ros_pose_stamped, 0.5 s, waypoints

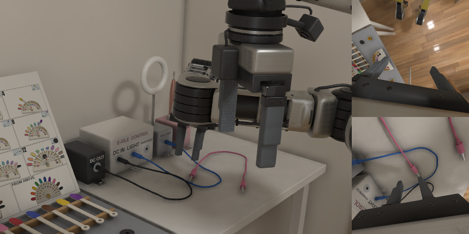R 263 -559 63, 16 12 -98, -61 80 0, 40. L 399 62 338, 0 0 -100, 0 100 0, 110. Base. Camera 658 614 555, -28 -91 -31, -96 28 5
right_pose: {position: {x: 0.2630, y: -0.5586, z: 0.0626}, orientation: {x: -0.318, y: 0.943, z: 0.031, w: 0.093}}
right_gripper: {position: 0.0400}
left_pose: {position: {x: 0.3989, y: 0.0623, z: 0.3382}, orientation: {x: 0.001, y: -1.000, z: 0.001, w: 0.000}}
left_gripper: {position: 0.1100}
base: {forward: 0.0000, left: 0.0000, turn_left: 0.000}

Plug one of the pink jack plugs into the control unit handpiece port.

right_pose: {position: {x: 0.2464, y: -0.5508, z: 0.0531}, orientation: {x: -0.374, y: 0.922, z: 0.036, w: 0.091}}
left_pose: {position: {x: 0.3990, y: 0.0624, z: 0.3380}, orientation: {x: 0.001, y: -1.000, z: 0.001, w: 0.000}}
